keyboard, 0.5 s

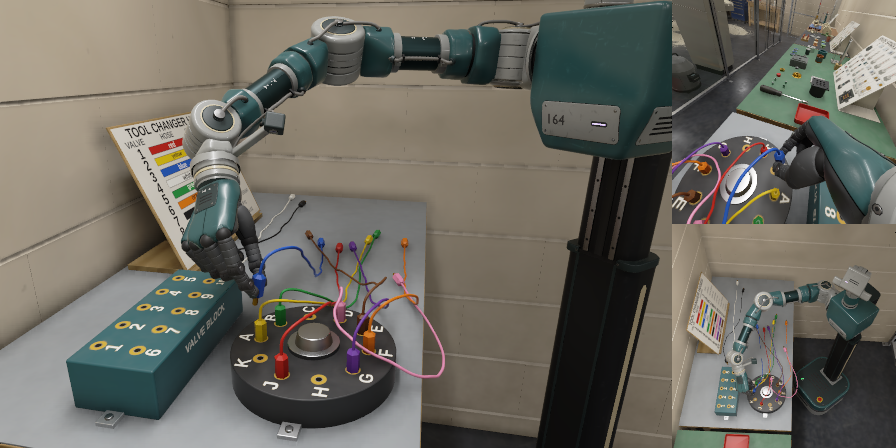R -101 262 539, 43 90 -9, -23 1 -97, 3, tips 16 35 124, 15 61 126, 7 45 63, -10 43 56, -22 42 51. Base. Camera 404, 0 32 95, 100 -1 0

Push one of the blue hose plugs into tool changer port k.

> d1 f53 s12 k3 e10 l8 x3
